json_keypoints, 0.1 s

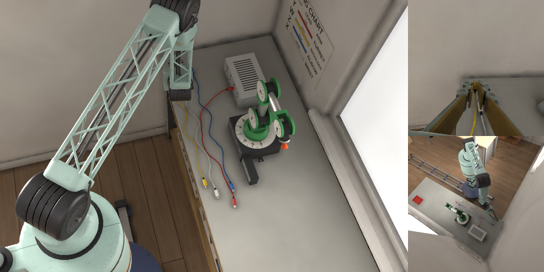R 783 -515 81, 81 -16 -56, -20 -98 -1, 13. Base. Camera -437 -209 1718, 44 -17 -88, -28 -96 5
{"arm": {"points": [685.5, -496.0, 148.3, 786.4, -498.8, 81.5, 780.0, -530.7, 81.0]}, "base": [0.0, 0.0, 0.000]}

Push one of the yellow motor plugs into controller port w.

{"arm": {"points": [682.0, -492.4, 155.0, 778.6, -519.7, 88.4, 771.2, -538.3, 88.4]}, "base": [-0.1, 0.0, 0.000]}
